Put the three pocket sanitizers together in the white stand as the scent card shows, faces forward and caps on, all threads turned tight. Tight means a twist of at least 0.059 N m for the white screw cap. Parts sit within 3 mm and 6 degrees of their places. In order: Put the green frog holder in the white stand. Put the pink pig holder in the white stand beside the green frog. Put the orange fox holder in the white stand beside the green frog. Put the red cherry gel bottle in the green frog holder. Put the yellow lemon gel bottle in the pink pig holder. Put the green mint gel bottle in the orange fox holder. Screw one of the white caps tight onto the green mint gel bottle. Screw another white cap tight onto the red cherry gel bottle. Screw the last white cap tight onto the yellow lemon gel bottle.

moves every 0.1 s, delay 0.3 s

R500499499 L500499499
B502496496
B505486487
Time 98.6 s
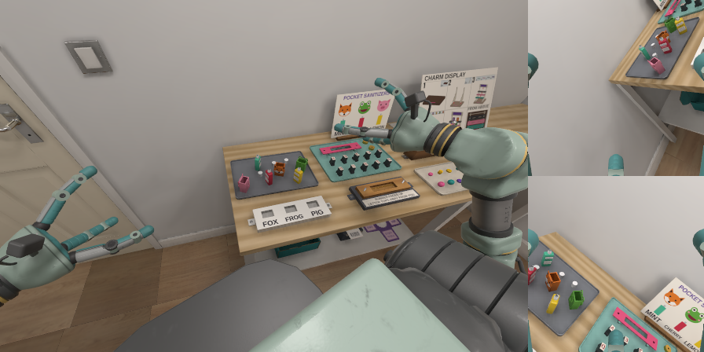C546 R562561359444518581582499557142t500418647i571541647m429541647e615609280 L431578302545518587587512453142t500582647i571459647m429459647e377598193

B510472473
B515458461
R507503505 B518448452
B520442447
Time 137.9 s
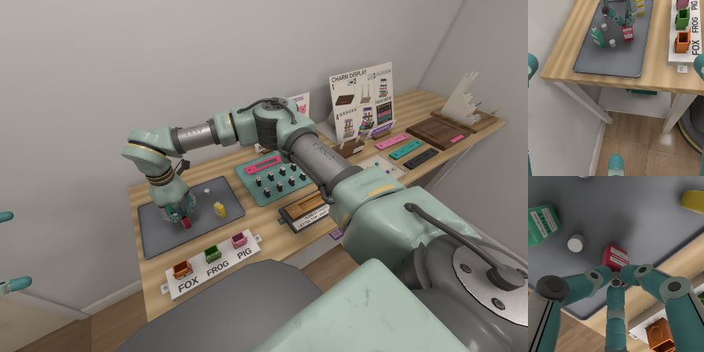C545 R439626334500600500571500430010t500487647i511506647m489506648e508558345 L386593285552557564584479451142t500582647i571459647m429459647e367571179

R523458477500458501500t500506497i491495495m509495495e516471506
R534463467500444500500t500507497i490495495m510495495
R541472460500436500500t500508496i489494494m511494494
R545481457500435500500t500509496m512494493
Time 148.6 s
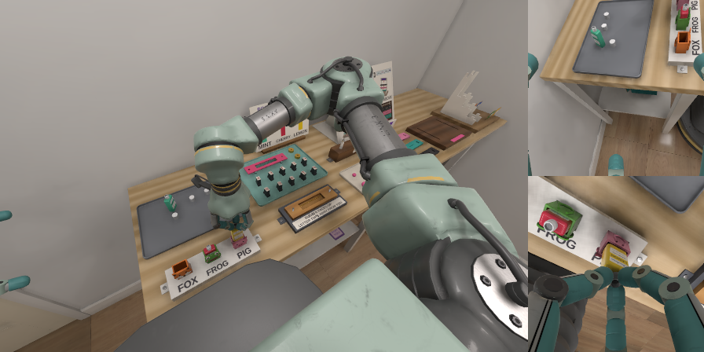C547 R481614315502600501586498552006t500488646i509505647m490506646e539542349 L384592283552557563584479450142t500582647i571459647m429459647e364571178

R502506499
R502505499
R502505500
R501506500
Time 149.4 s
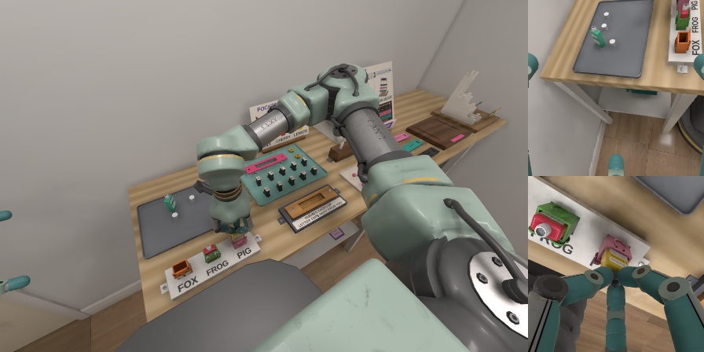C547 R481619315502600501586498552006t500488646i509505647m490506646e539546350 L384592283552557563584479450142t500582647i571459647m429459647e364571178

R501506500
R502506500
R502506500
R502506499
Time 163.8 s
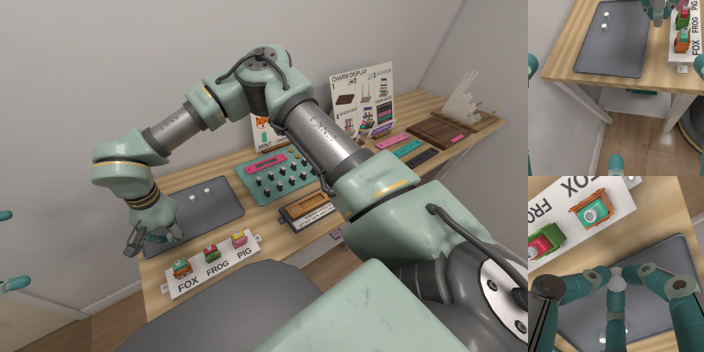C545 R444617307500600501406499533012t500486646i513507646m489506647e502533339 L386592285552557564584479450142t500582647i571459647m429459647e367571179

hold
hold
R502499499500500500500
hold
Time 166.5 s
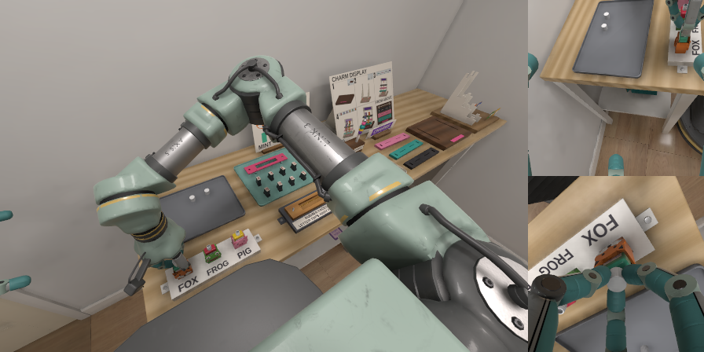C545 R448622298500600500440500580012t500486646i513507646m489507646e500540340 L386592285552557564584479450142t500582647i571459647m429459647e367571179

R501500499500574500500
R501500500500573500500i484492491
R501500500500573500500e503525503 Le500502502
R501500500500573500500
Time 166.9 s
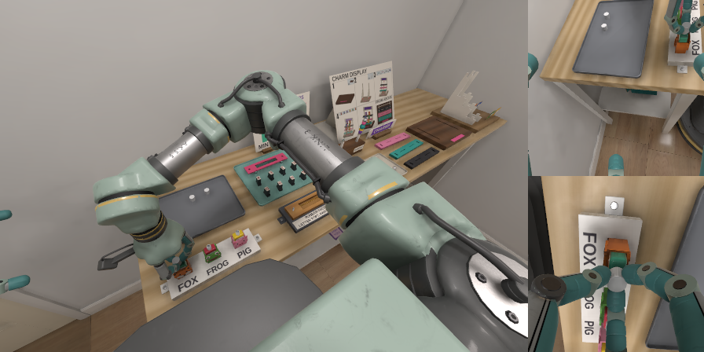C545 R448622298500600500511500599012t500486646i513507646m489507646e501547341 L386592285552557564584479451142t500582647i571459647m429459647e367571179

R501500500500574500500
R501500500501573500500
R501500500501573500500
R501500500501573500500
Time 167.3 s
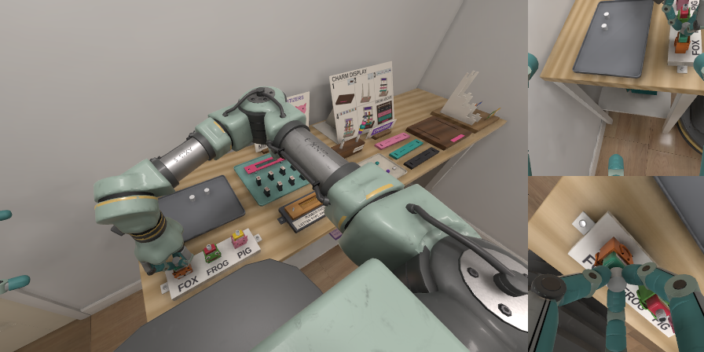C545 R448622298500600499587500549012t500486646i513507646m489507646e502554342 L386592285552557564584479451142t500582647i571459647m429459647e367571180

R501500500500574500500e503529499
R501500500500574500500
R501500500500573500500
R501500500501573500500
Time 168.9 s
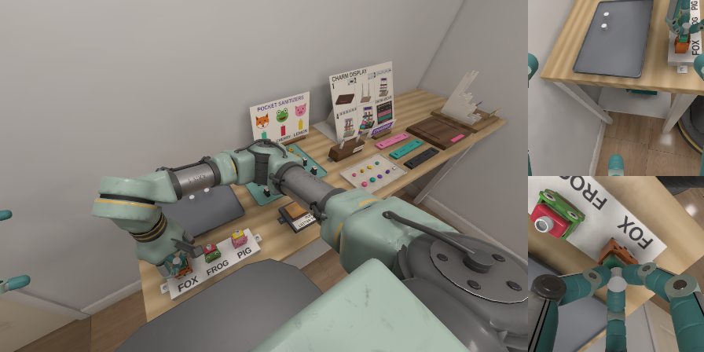C545 R448623298500600500421500439012t500486646i513507646m489506646e503580338 L386592285552557564584479451142t500582647i571459647m429459647e367571180

R501499500501492500500t500505498i494497497m506496497e500491503
R501499500500473500500t500499500i501500500m499500500e500474508
R502499500500452501500t500498500i502501500m499501500
R502499499500437500500t500497500i503501500m498502500
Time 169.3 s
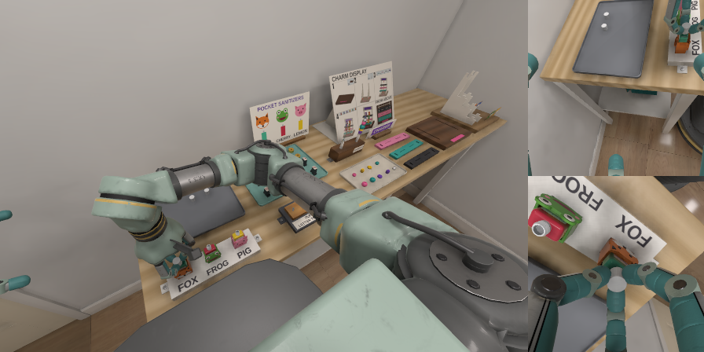C545 R448623298500600500422500438012t500486647i513507647m489506646e503580339 L386592285552557564584479451142t500582647i571459647m429459647e367571180

R502498498500431500500t500496500i503502500m497502500
R501497499500429500500t500495500i504502500m495504500
R501496499499429500500i502501500
R502497499499429500500i501501500m497502500
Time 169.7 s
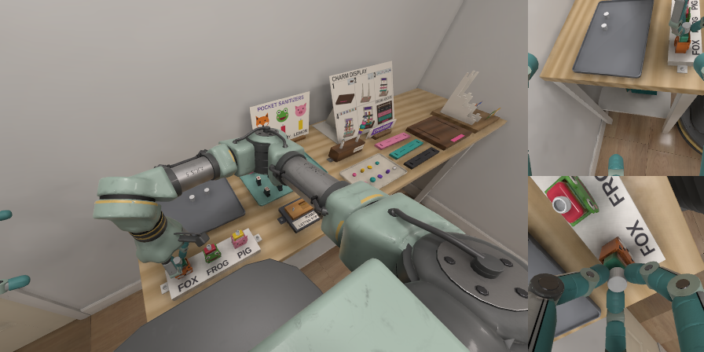C545 R448622298500600501473501404019t500483647i516509647m486508647e503569341 L386592285552557564584479451142t500582647i571459647m429459647e367571180

R502498499500430500500
R502499500500430500500
R501499500500430500500
R501498500500429500500
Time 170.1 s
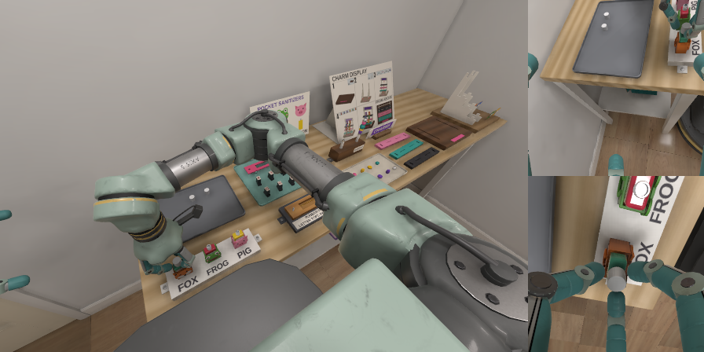C545 R448622298500600500543500410026t500479647i518510647m482511647e502560342 L386592285552557564584479450142t500582647i571459647m429459647e367571179

R501498499500429500500
R502498499500429500500
R502499500500430500500
R501499500500430500500
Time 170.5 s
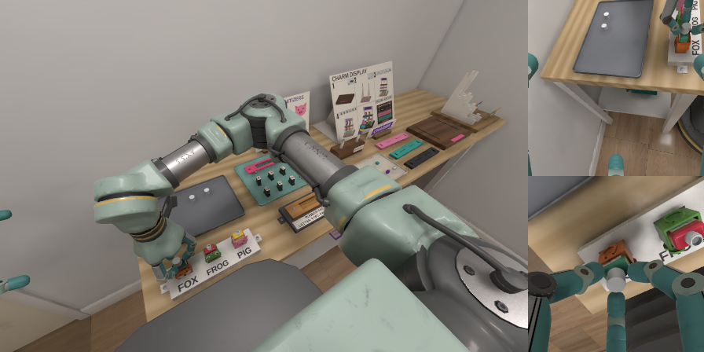C545 R448622298500600500598500480026t500479647i518511647m482511647e501552342 L386592285552557564584479451142t500582647i571459647m429459647e367571179

R501499500499429500500
R501499500499429500500
R501498500499429500500
R502499500500430500500
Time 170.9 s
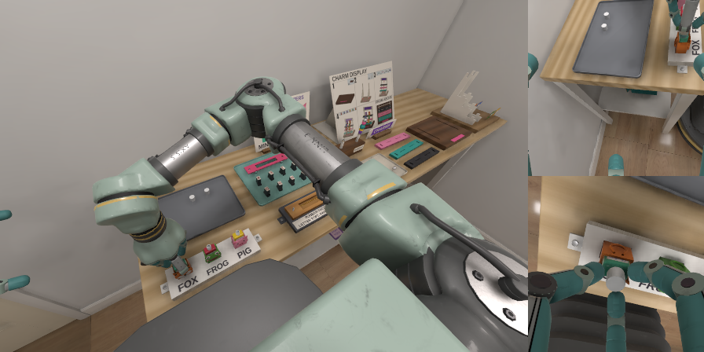C545 R448622298500600501587499549026t500479647i518511647m482511647e500544341 L386592285552557564584479451142t500582647i571459647m429459647e367571179

R502498499500433501500
R502499499500452501500
R501499500500474500500
R501499500
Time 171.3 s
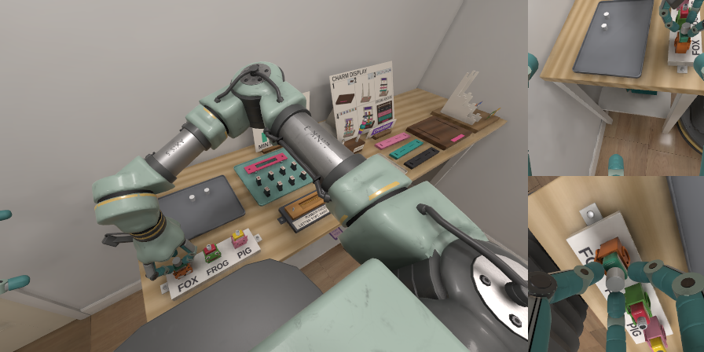C545 R448622298500600500513500599026t500479647i518511647m482511647e499539339 L386592285552557564584479451142t500582647i571459647m429459647e367571179

hold
hold
Rt500505500i496498500m504498500
R501499499500502500500i495497500m504497500
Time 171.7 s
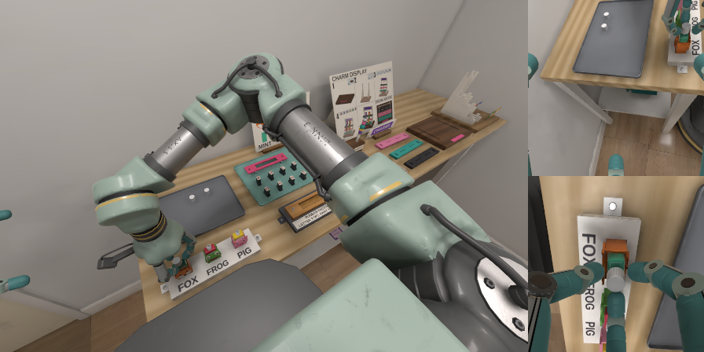C545 R448622298500600500490500600026t500479647i518511647m482511647e499537339 L386592285552557564584479451142t500582647i571459647m429459647e367571179

R501499499500504500500t500505500m504497500
R501499499500511501500t500505500i495497500m505497500e502508503
R502500500500529501500t500505500i495497500m505497500
R502500500500548501500t500501499i498499499m502499499
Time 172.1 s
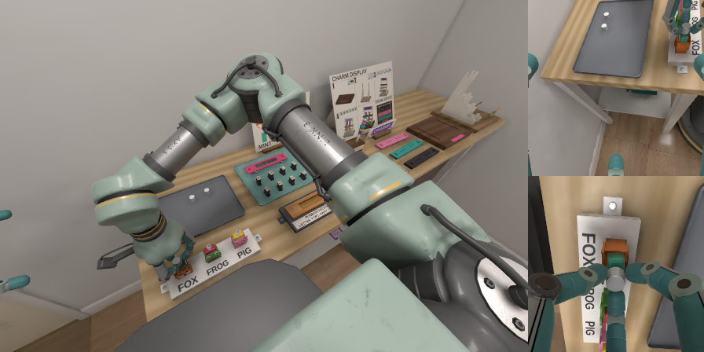C545 R448622298500600500492500600018t500483647i514508647m485508647e499537339 L386592285552557564584479450142t500582647i571459647m429459647e367571179

R502501500500562500500t500505496i492496495m507496495
R501501500500568500500t500510494i486493491m512492492
R501501500500570500500t500514493i482491489m516490490
R501499499500571500500i484492490m515490491
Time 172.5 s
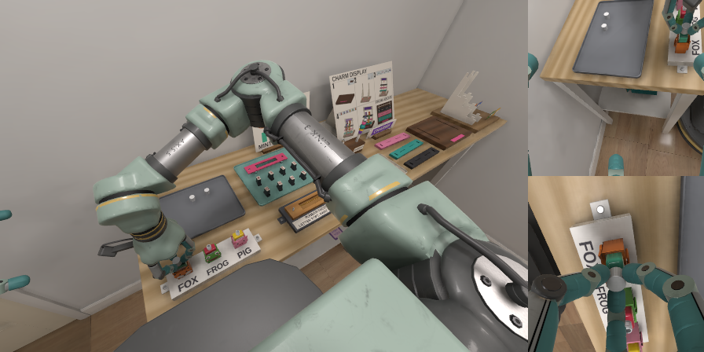C545 R448622298500600500536500593015t500484647i513507647m487508647e500541340 L386592285552557564584479451142t500582647i571459647m429459647e367571180

R502499499500570500500i484492491
R501499499500570500500t500512494
R502500500500570500500
R501499500500570500500
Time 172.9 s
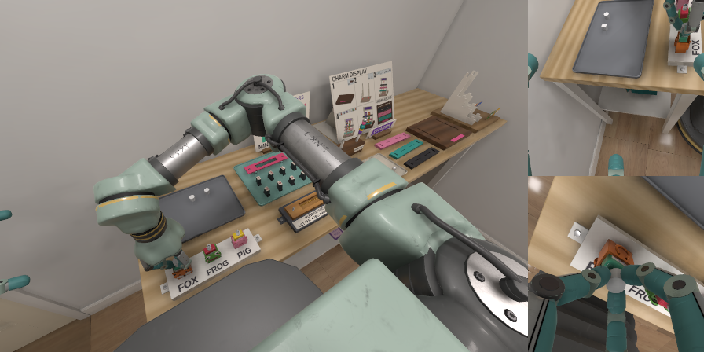C545 R448622298500600500593500538012t500486646i512506646m488508646e501547341 L386592285552557564584479451142t500582647i571459647m429459647e367571179

R501499500500570500500
R501499499500570500500e501525500
R501499499500570500500
R501499499500570500500
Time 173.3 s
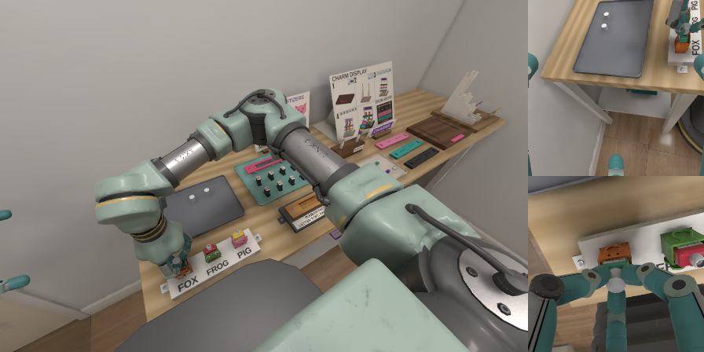C545 R448622298500600500591500459012t500486646i512506646m488508646e502554342 L386592285552557564584479451142t500582647i571459647m429459647e367571179

R502499500501570500500
R502500500501571500500i483493490m514489491
R501499500500571500500
R501499500500570500500e500527495
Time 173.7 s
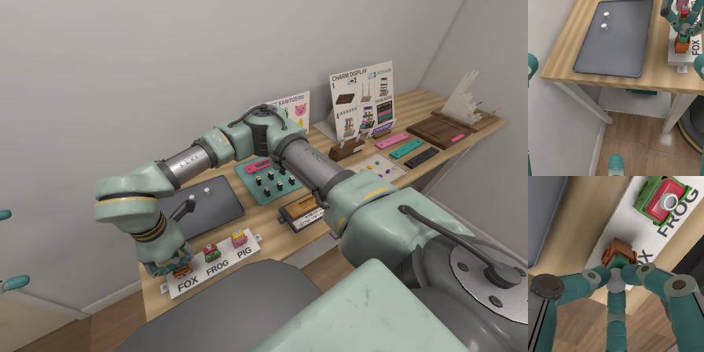C545 R448622298500600500532500405012t500486646i512506646m488508646e503562342 L386591285552557564584479451142t500582647i571459647m429459647e367571179

R501499500500570500500
R501499499500566500500
R501500499500547501500
R501499499500525500500
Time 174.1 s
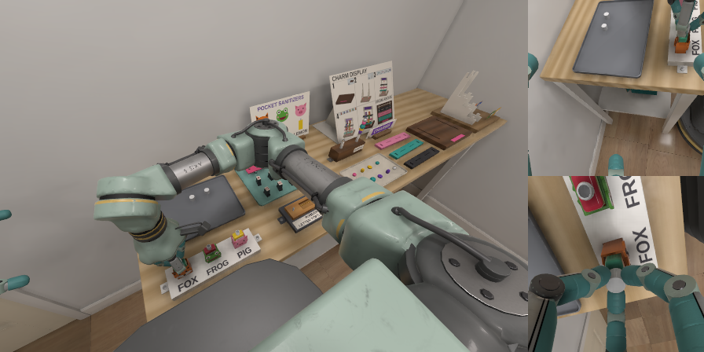C545 R448622298500600500453500412012t500486646i512507646m488507646e503571341 L386591285552557564584479451142t500582647i571459647m429459647e367571179

hold
R502499500500502500500
hold
hold
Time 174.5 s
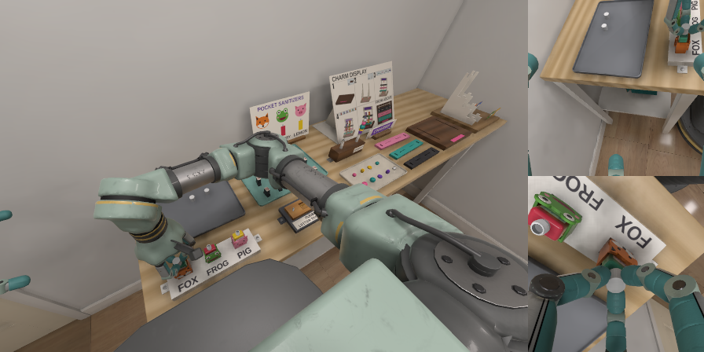C545 R448623298500600500421500439012t500486646i512507646m488507646e503575340 L386592285552557564584479451142t500582647i571459647m429459647e367571179

hold
R501499499501498500500t500506497i492496496m507494496
R501499499501493500500t500501500i499500500m501500500
R501499499500474500500t500498500i501501500m499501500
R501498500500453500500t500497500i502501500m498501500
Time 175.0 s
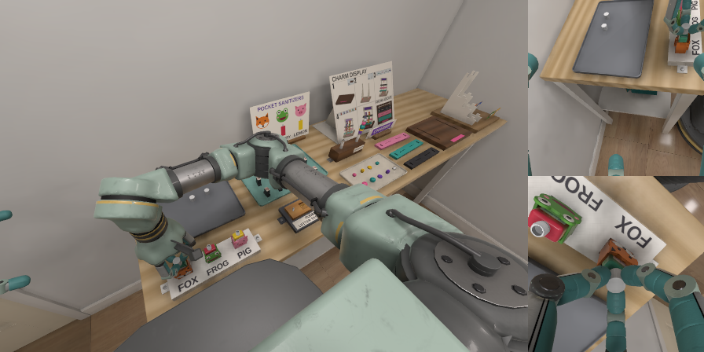C545 R448623298500600500421500439012t500486646i512507646m488507646e503575340 L386592285552557564584479451142t500582647i571459647m429459647e367571179

R501498500500437500500t500496499i503502499m497502499
R501498500500431500500t500497500
R502498500500430500500i502501500m498501500
R502498500500430500500i502501500
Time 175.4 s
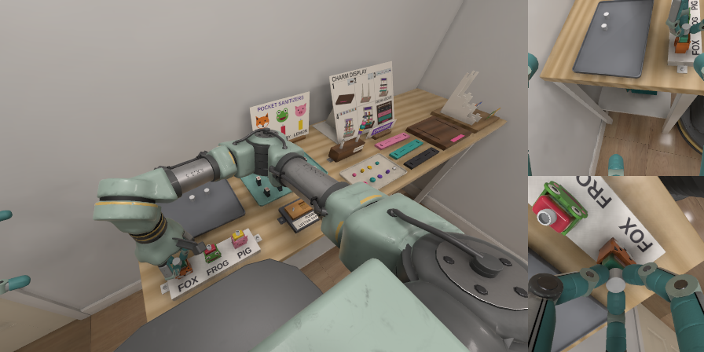C545 R448623298500600500446500416017t500483646i514508646m486508646e503570341 L386592285552557564584479451142t500582647i571459647m429459647e367571179

R502498500500430500500t500499501i502501501m498501501e499478502
R501498499500429500500
R501498499500429500500t500499500
R501498499500429500500t500499500
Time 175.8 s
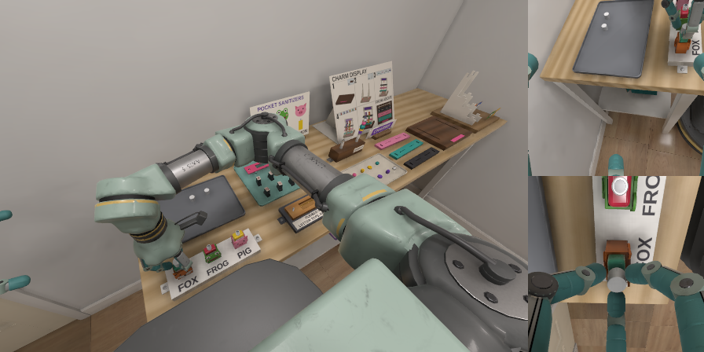C545 R448623298500600500533500406023t500480646i517510646m483510646e502562342 L386592285552557564584479451142t500582647i571459647m429459647e367571179

R502499500500430500500
R502499500500430500500
R502499500500429500500
R501498500500429500500
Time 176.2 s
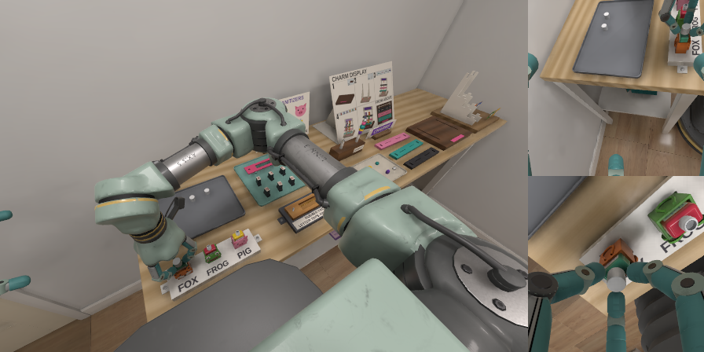C545 R448623298500600500587500451025t500479647i518510647m482510647e502554342 L386592285552557564584479451142t500582647i571459647m429459647e367571179

R501498500500429500500
R501499500500430500500
R501499499500430500500e496486496
R501499499500429500500
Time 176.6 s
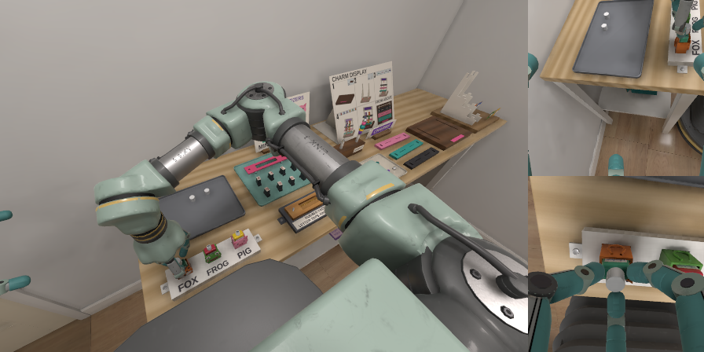C545 R448623298500600500591500541025t500479647i518510647m482511647e501546341 L386592285552557564584479451142t500582647i571459647m429459647e367571179

R502499499500429500500
R502499500500433500500
R502499500500452500500
hold
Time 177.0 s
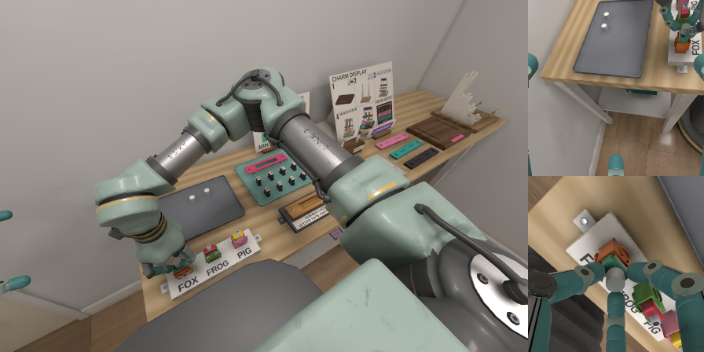C545 R448623298500600500542500591025t500479647i518510647m482511647e500541340 L386592285552557564584479451142t500582647i571459647m429459647e367571179

hold
hold
hold
Rt500504500i497498500m503498500
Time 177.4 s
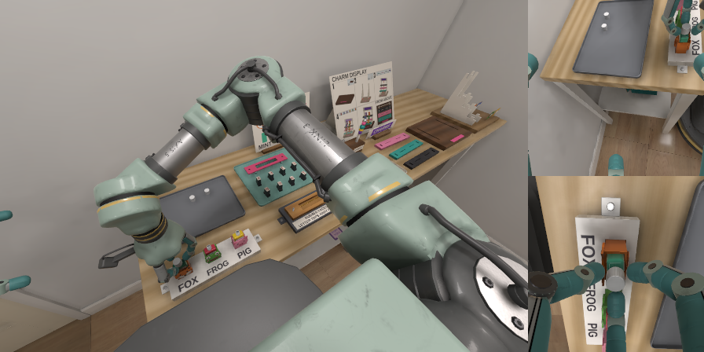C545 R448623298500600500491500600025t500479647i518510647m482511647e499538339 L386592285552557564584479451142t500582647i571459647m429459647e367571179

R501498499500501500500t500505500i496498500m504497500
R501499499500504500500t500505500i496497500
R501499499500511500500t500505500i496497500m504497500
R501500500500530500500t500505500i496497500m504498500
R501500500500551500500t500501500i499500500m505498500
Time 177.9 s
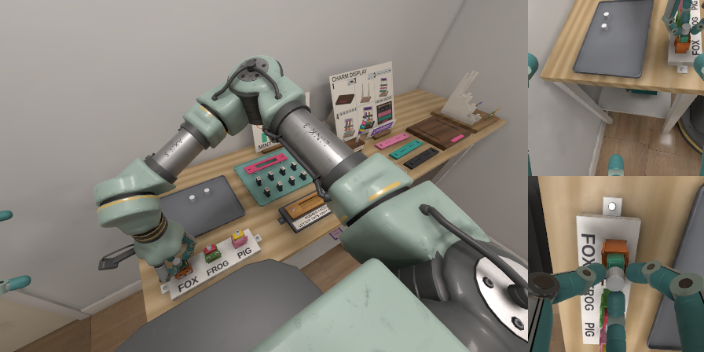C545 R448623298500600500491500600019t500483647i515509647m485509647e499538339 L386592285552557564584479450142t500582647i571459647m429459647e367571179

R502500500500566500500t500506497i492496496m507496496
R502501500500573500500t500512493i485492490m514491490
R501501500500575500500t500517491i479488486m519488486
R501500500500575500500e503524504
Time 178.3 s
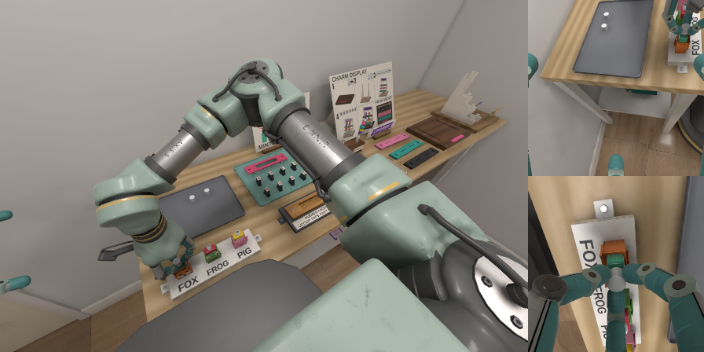C545 R448623298500600500529500596015t500485647i514507647m487508648e500541340 L386592285552557564584479451142t500582647i571459647m429459647e367571179

R501499499500574500500i480489488
R501499499500574500500t500515492m518489488
R501499499501575500500
R502500500501575500500
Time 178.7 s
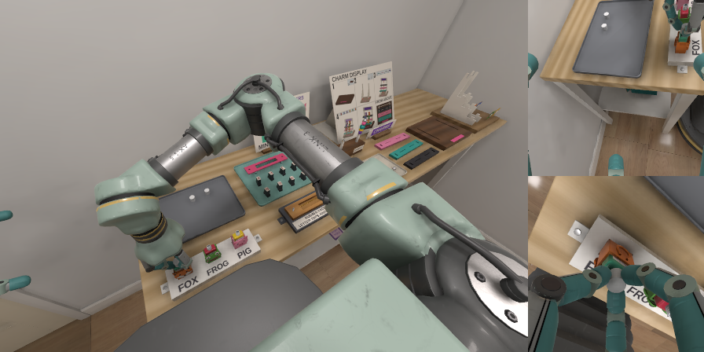C545 R448623298500600500592500540012t500487646i512507646m488507646e501549342 L386592285552557564584479451142t500582647i571459647m429459647e367572179

R502499500501575500500
R502499500500574500500
R501499499500574500500e503528500
R501500499500573500500
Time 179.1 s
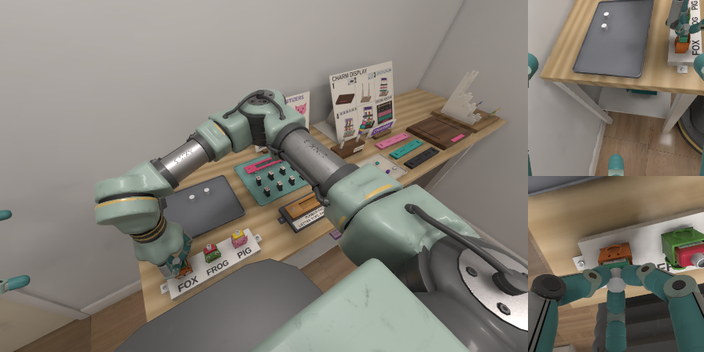C545 R448623298500600500590500456012t500487646i512507646m488507646e502555342 L386592285552557564584479451142t500582647i571459647m429459647e367571179

R501499499500563500500
R501499500500551500500
R501499500500541500500
R501499500500537500500
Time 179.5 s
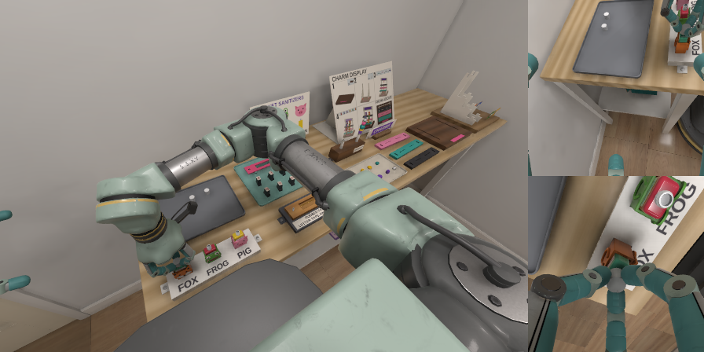C545 R448623298500600500517500402012t500487646i512507646m488507646e503564342 L386592285552557564584479451142t500582647i571459647m429459647e367571179

R501499500501536500500
R501499500501535500500i479491487m516487488
R501499500501535501500
R502499499500534501500i477494487m515484489
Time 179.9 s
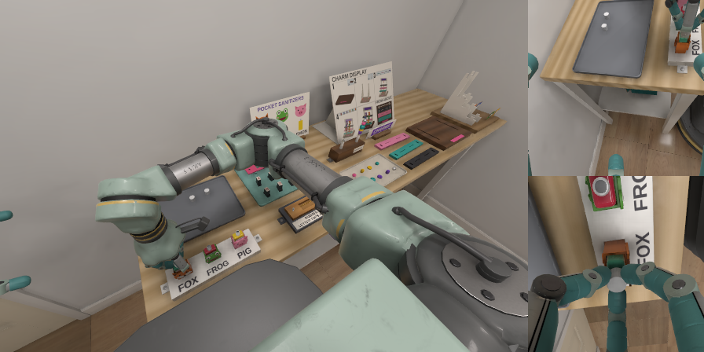C545 R448624298500600500471500404012t500487646i514505646m489509646e503569341 L386592285552557564584479451142t500582647i571459647m429459647e367571179

R502499499500528501500t500513493i479497489m513485490
R502499500500521500500t500515492i476497487m514483489
R501499500500515500500
R501499500500500500500m513482489
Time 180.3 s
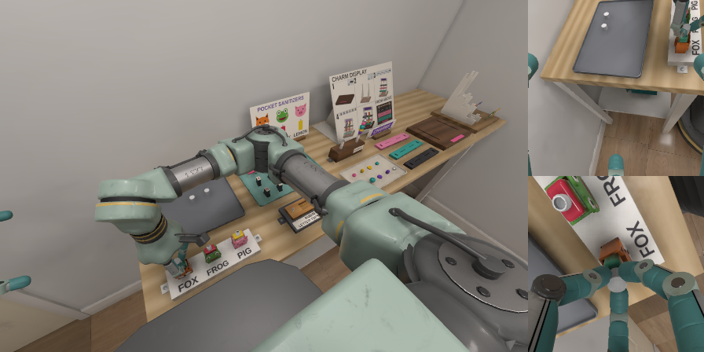C545 R448624298500600500440500420012t500487646i514503646m490510645e503573341 L386592285552557564584479451142t500582647i571459647m429459647e367571179

Ri476497488
hold
hold
Rt501515492i476497487m513481488
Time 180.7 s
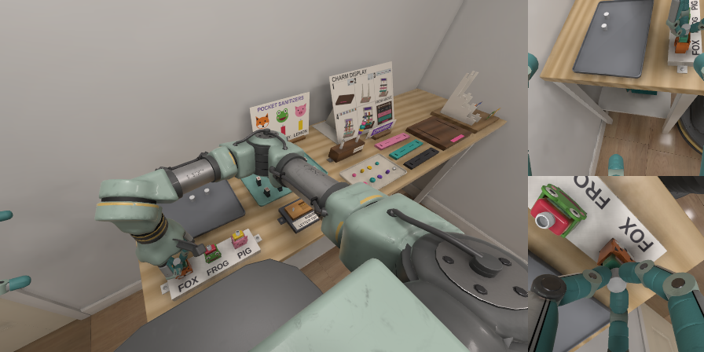C545 R448624298500600500431500428012t500487646i514504646m490509646e503574341 L386592285552557564584479451142t500582647i571459647m429459647e367571179

Rt501514492i477495487m514483488
Rt500507496i489497495m507492495
R502498500t500499500i500499500m500501500
R501490504500497500500t500498500i501501500m499501500
R500480512500493500500t500497500i502502500m498501500
R497474525500479500500t500497500i503503500m497501500
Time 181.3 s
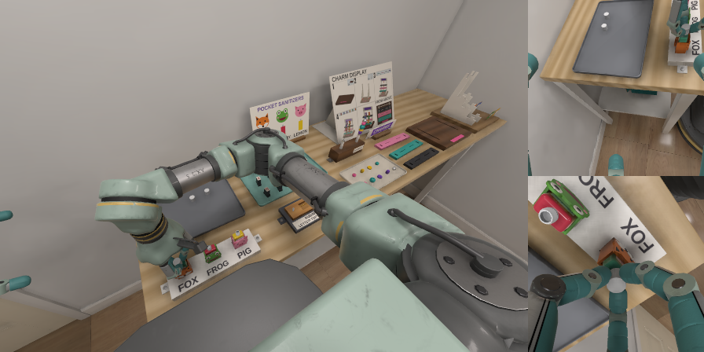C545 R448623298500600500433500426014t500485646i515504646m488510646e503573341 L386592285552557564584479451142t500582647i571459647m429459647e367571179

R495476540500462500500t500491500i507506500m492503500
R493483549500447500500t500487500i510509500m488505500
R493489551500440501500m489504500
R493494550500437501500
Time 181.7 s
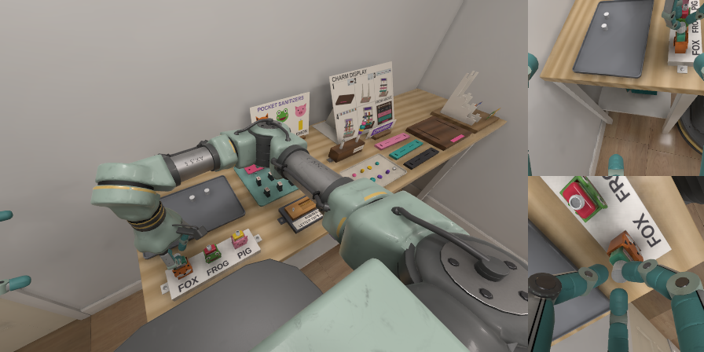C545 R447617305500600500450500414022t500481646i518507646m485512646e505565343 L386592285552557564584479450142t500582647i571459647m429459647e367571179

R493497549500437501500
R493499549501436500500
R493500549501436500500
R493502549501436500500
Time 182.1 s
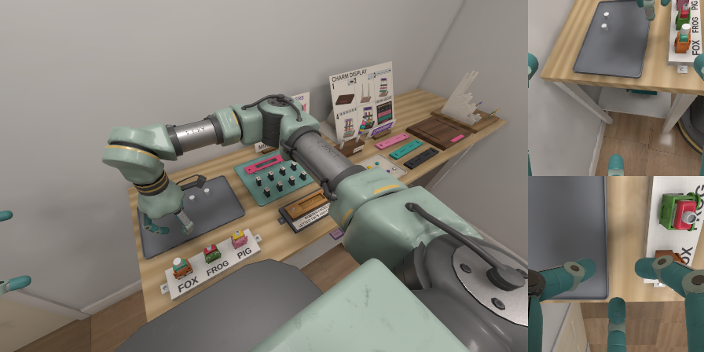C547 R443615320500600500517500401043t500470646i526514646m475515646e509555343 L384592283552557563584479450142t500582647i571459647m429459647e364572178

R493504549500436501500
R493508548500436501500
R494512547500436501500
R494520544501438501500
